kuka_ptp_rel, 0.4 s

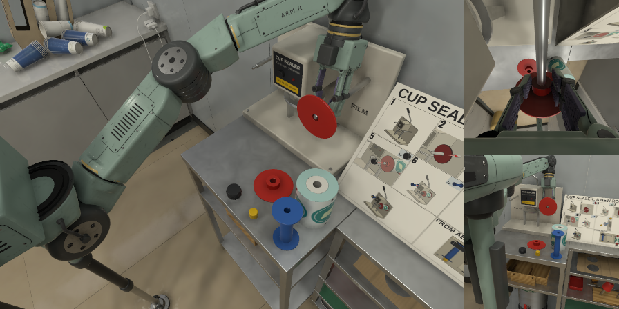R joints -15 115 98 41 -129 -116 146, 799 -113 1026, -31 -13 -94, 3 -99 12, 37. Torso joints 596. Base. Camera 390 -412 1446, 30 59 -75, 81 -58 -13

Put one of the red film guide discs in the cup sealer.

PTP_REL {A1 2.64, A2 1.10, A3 5.97, A4 -4.40, A5 -3.37, A6 -0.12, A7 3.21}
GRIP(26.0)
